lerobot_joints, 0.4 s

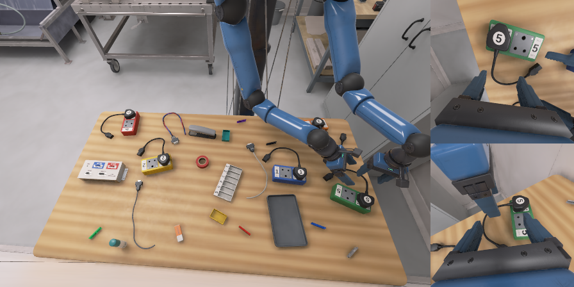R joints -24 23 80 25 -55 149, 651 120 968, 53 61 -59, 76 -65 0, 88. L joints -2 45 58 2 -101 142, 687 188 962, 3 -3 -100, -65 -76 0, 66. Torso joints 716. Base. Camera 807 -472 1701, -52 12 -85, 28 96 -3
{"right_j1.pos": -23.6, "right_j2.pos": 23.3, "right_j3.pos": 80.2, "right_j4.pos": 25.5, "right_j5.pos": -55.2, "right_j6.pos": 149.0, "right_grip.pos": 93, "left_j1.pos": -2.1, "left_j2.pos": 45.1, "left_j3.pos": 58.0, "left_j4.pos": 1.5, "left_j5.pos": -101.4, "left_j6.pos": 141.7, "left_grip.pos": 70, "t1.pos": 715.6, "forward.pos": 0.0, "left.pos": 0.0, "turn_left.pos": 0.0}

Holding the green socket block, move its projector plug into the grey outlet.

{"right_j1.pos": -23.6, "right_j2.pos": 23.2, "right_j3.pos": 80.5, "right_j4.pos": 25.4, "right_j5.pos": -55.3, "right_j6.pos": 149.0, "right_grip.pos": 93, "left_j1.pos": -2.2, "left_j2.pos": 45.0, "left_j3.pos": 58.4, "left_j4.pos": 1.5, "left_j5.pos": -101.6, "left_j6.pos": 141.8, "left_grip.pos": 70, "t1.pos": 715.6, "forward.pos": 35.4, "left.pos": 15.3, "turn_left.pos": -2.6}
